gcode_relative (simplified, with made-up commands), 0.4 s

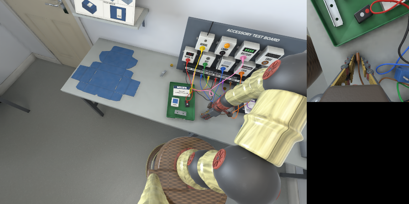R 371 -159 22, 4 9 -99, 89 -46 0, 22. Base. Camera 36 192 908, 43 2 -90, 5 -100 0

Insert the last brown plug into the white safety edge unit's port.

G91 G1 X1.1 Y3.4 Z4.5 A-12.1 B6.3 C-1.1 S22.4
